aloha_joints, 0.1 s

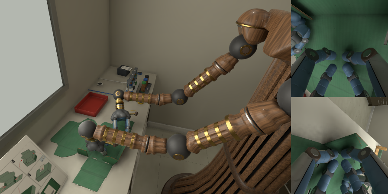R joints 6 28 -8 60 53 -104 -60, 652 -45 32, -29 73 -61, 49 67 56, 17, tips 0 -18 179, 19 0 179, 0 19 179, -18 0 178. L joints -14 33 15 62 18 -98 -50, 746 48 27, -8 -43 -90, -60 74 -30, 26, tips 0 22 178, 24 0 179, 0 -23 179, -23 1 178. Torso joints 529. Base. Camera 501 673 846, 4 -83 -56, -98 -13 12
[-0.245, 0.575, 0.254, 1.084, 0.315, -1.702, -0.875, 0.13, 0.000, 0.022, 0.178, 0.024, 0.000, 0.179, 0.000, -0.023, 0.179, -0.023, 0.001, 0.178, 0.097, 0.480, -0.140, 1.044, 0.932, -1.814, -1.053, 0.09, 0.000, -0.018, 0.179, 0.019, 0.000, 0.179, 0.000, 0.019, 0.179, -0.018, 0.000, 0.178, 0.529, 0.000, 0.000, 0.000]

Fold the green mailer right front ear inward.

[-0.242, 0.569, 0.257, 1.058, 0.317, -1.669, -0.894, 0.22, 0.000, 0.039, 0.186, 0.024, 0.000, 0.179, 0.000, -0.023, 0.179, -0.032, 0.009, 0.181, 0.125, 0.416, -0.095, 1.143, 0.930, -1.759, -0.955, 0.09, 0.000, -0.018, 0.178, 0.018, 0.000, 0.178, 0.000, 0.019, 0.179, -0.018, 0.000, 0.179, 0.528, 0.000, 0.000, 0.000]
